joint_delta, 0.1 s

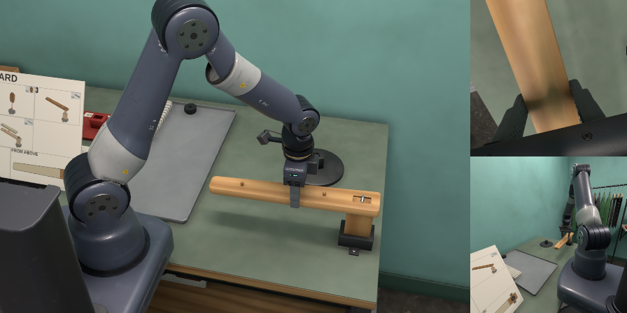R joints 54 39 94 -1 45 -145, 311 -357 125, 1 -3 -100, 100 1 1, 54. Torso joints 542. Base. Camera -606 -467 1008, 74 21 -64, 25 -97 -2

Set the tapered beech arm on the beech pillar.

R500501499500501500514 B500500500
